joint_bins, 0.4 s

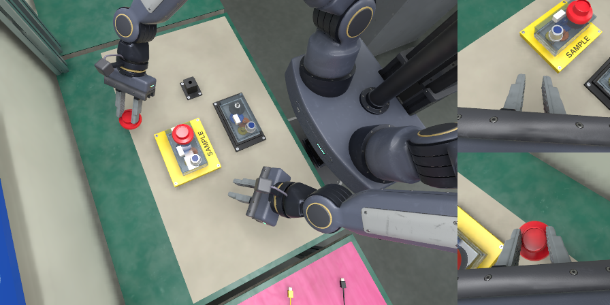R joints 1 46 -19 81 49 36 86, 648 -227 92, 47 42 -77, 67 -74 0, 33. L joints 1 27 9 124 85 5 50, 470 73 123, 46 -49 -74, -73 -69 0, 23. Torso joints 499. Camera 562 127 687, -19 -24 -95, -91 42 7

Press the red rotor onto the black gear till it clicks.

132 85 141 198 129 116 87 1 128 128 128 128 128 128 128 53 128
